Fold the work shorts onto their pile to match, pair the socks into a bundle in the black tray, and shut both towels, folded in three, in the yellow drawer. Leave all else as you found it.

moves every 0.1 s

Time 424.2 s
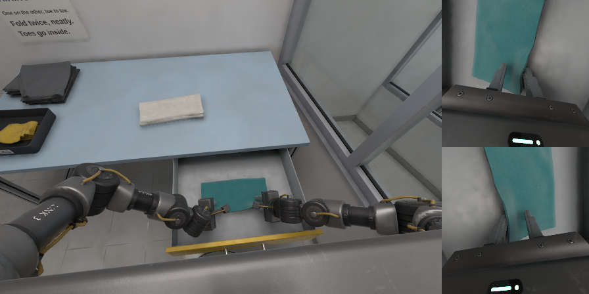C556 R540717319468586539490456589036e618625276 L495717314523586545510544411035e423620296 E494556

R501500498499500499500 L501499499
R501498494498500499500 L501497494498500500500
R502495490496500500500 L500495489496500500500
R502493488495500500500 L499493488495500500503
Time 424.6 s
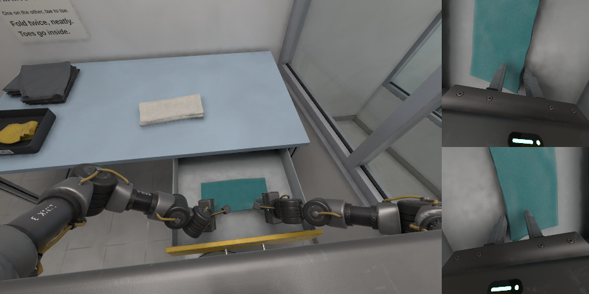C556 R541716317468587537490458590036e619624276 L495716312523587542510541409035e422620296 E494556

R502490489495500500503 L500490489495500499500
R501486494496500499500 L500487494496500499500
R501483498496500499500 L499483499496500500500
R500481501496500500500 L499481501496500500500e493492506
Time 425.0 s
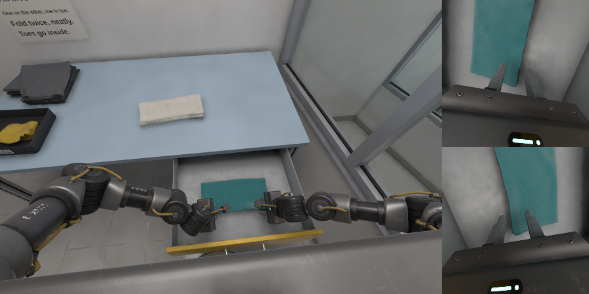C556 R541711314469590532490464593039e622621277 L495711309524590537510536407038e418619296 E494556

R500480502496500500500 L499479502497500500500
R500478503 L499478503498500500500
R499477505498500500504 L498477505498500500504
R498476509 L497476508498500499500
